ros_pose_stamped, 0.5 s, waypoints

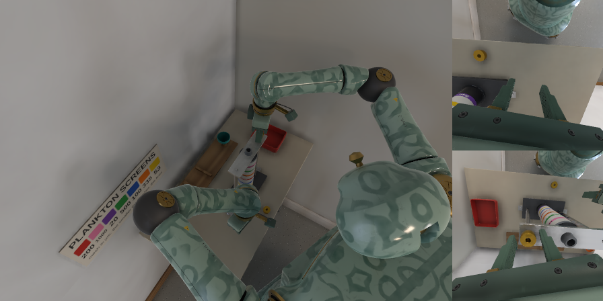R 524 -114 295, 0 1 -100, -66 75 0, 43. L 359 67 98, 1 -2 -100, -25 97 -2, 46. Base. Camera 116 291 1051, 46 -30 -83, -57 -82 -1
right_pose: {position: {x: 0.5241, y: -0.1136, z: 0.2950}, orientation: {x: -0.355, y: 0.935, z: 0.002, w: 0.002}}
right_gripper: {position: 0.0426}
left_pose: {position: {x: 0.3592, y: 0.0668, z: 0.0982}, orientation: {x: -0.124, y: 0.992, z: -0.008, w: 0.004}}
left_gripper: {position: 0.0464}
base: {forward: 0.0000, left: 0.0000, turn_left: 0.000}

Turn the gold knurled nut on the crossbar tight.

right_pose: {position: {x: 0.5241, y: -0.1133, z: 0.2944}, orientation: {x: -0.788, y: 0.615, z: -0.002, w: 0.001}}
left_pose: {position: {x: 0.3592, y: 0.0669, z: 0.0980}, orientation: {x: -0.124, y: 0.992, z: -0.008, w: 0.004}}
base: {forward: -0.0001, left: 0.0001, turn_left: 0.000}
